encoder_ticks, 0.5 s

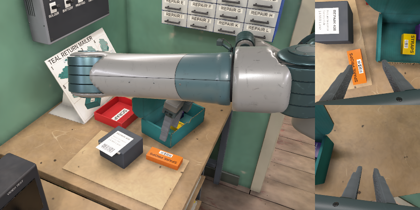R joints 28 33 -33 113 32 -93 31, 625 -238 103, 42 7 -91, 16 -99 0, 30. L joints 82 34 -109 124 59 -79 117, 499 150 115, 20 7 -98, 35 -94 1, 76. Torso joints 840. Base. Camera -111 738 794, 63 -54 -56, -65 -76 2
2366,2419,1676,3329,2413,990,2403,30,2977,2440,802,3463,2715,1147,3378,76,840,0,0,2048

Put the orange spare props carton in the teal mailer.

2367,2419,1676,3328,2412,989,2403,30,2913,2486,774,3472,2629,1163,3405,76,840,0,0,2048
